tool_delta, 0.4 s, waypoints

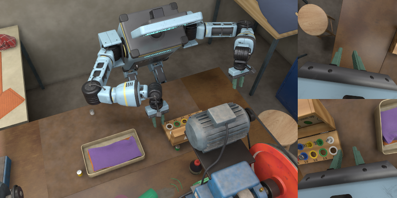R 37 1153 753, 10 97 -24, -93 0 -36, 33. L 495 1126 990, 9 96 -25, -93 0 -37, 32. Base. Camera 1239, -1 78 62, 100 1 0

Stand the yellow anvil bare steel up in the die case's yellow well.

R523653506500500500500 L500500500 B500500500
